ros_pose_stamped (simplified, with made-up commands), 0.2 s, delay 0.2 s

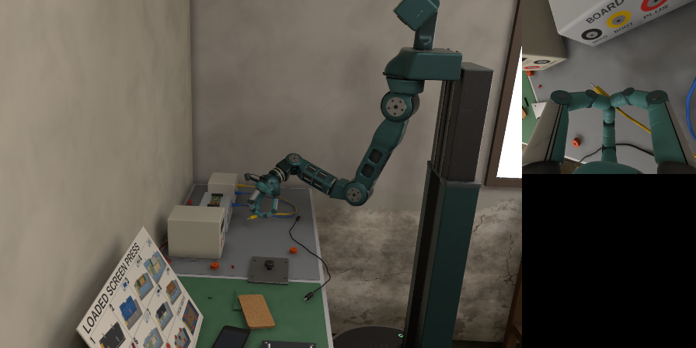R 541 -41 54, 36 33 -87, -64 -59 -49, 1, tips 0 -6 134, 9 5 137, -9 5 137. Base. Camera 441 1624 791, 5 -94 -33, -100 -6 3
pose: {position: {x: 0.5406, y: -0.0415, z: 0.0543}, orientation: {x: -0.886, y: 0.390, z: -0.099, w: 0.231}}
gripper: {position: 0.0015}
thumb: {thumb_x: 0.0000, thumb_y: -0.0063, thumb_z: 0.1337}
index: {index_x: 0.0086, index_y: 0.0049, index_z: 0.1372}
middle: {middle_x: -0.0095, middle_y: 0.0055, middle_z: 0.1368}
base: {forward: 0.0000, left: 0.0000, turn_left: 0.000}

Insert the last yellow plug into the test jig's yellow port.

pose: {position: {x: 0.5565, y: -0.0558, z: 0.0571}, orientation: {x: -0.821, y: 0.512, z: -0.139, w: 0.209}}
gripper: {position: 0.0000}
thumb: {thumb_x: 0.0000, thumb_y: -0.0040, thumb_z: 0.1329}
index: {index_x: -0.0006, index_y: -0.0001, index_z: 0.1300}
middle: {middle_x: -0.0007, middle_y: 0.0006, middle_z: 0.1296}
base: {forward: 0.0001, left: 0.0000, turn_left: 0.000}
